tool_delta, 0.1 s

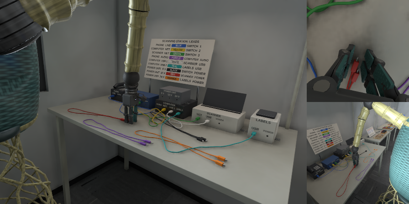R -108 389 1013, 0 100 0, -49 0 -87, 26. Base. Camera 1188, 1 27 96, 100 -4 0

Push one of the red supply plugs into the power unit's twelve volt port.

R500501503500500500474 B500500500
